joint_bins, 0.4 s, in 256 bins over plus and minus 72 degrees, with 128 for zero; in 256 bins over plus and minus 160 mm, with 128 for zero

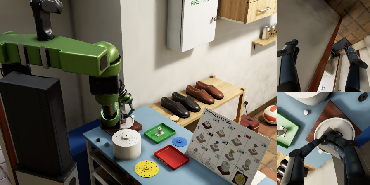R joints -22 24 79 -41 -105 -91, 594 -90 1002, 0 0 -100, -22 98 0, 19, tips 0 -19 145, 12 16 146, -12 17 147. L joints 41 36 77 -30 -114 -46, 532 686 1112, 33 34 -88, -94 6 -33, 126, tips 0 75 145, 12 -74 147, -12 -74 147. Torso joints 772. Base. Camera -994 -765 2129, 82 30 -49, 34 -94 -2

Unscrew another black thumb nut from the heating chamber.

129 116 146 139 163 75 0 128 136 124 128 121 125 128 119 125 128 128 128 128 128 128 255 128 128 128 128 128 128 128 128 128 128 128 128 128
